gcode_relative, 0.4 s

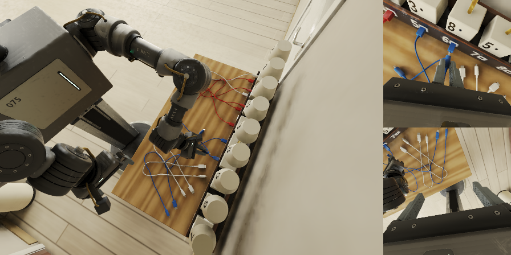R 456 -32 1209, 0 0 -100, 0 -100 0, 110. L 569 249 926, 56 32 -76, 51 -86 1, 11. Camera 668 110 1728, -26 23 -94, 74 67 -4

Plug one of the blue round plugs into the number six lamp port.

T1 G91 G1 X0.0 Y-0.1 Z0.0
T2 G91 G1 X-24.0 Y98.0 Z28.7 A-0.4 B0.0 C-6.2 S0.0
